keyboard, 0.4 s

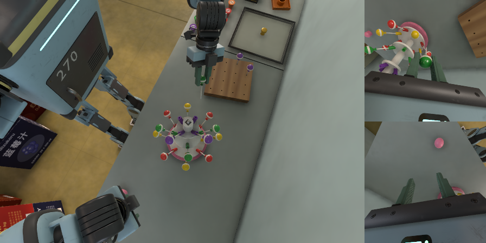R -155 601 -57, -1 100 0, -55 0 83, 50. L 65 602 351, -4 89 -46, 90 24 37, 25. Base. Camera 1609, -1 95 32, 100 1 0

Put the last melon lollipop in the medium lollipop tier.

L> a45 r7 s55 k6 j1 x4
